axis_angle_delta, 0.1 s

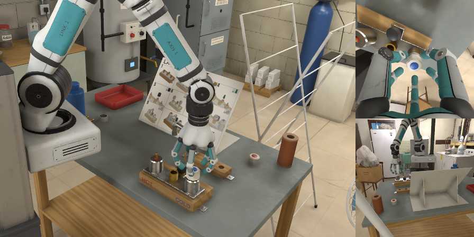R 400 -251 989, 1 -1 -100, -32 -95 0, 58, tips 0 -37 147, 35 -11 147, 22 30 147, -22 30 146, -35 -11 147. Base. Camera -242 -914 1609, 58 68 -45, 78 -62 6

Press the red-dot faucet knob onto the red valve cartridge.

position: 1.4 0.3 1.9; rotation: -0.60 -0.79 -0.09 5.6; gripper: 5.8; thumb: 0.0 -0.1 -0.1; index: 0.0 0.0 -0.1; middle: 0.0 0.0 0.0; ring: 0.0 0.0 0.1; little: 0.0 0.0 0.0
base: 0.0 0.0 0.0
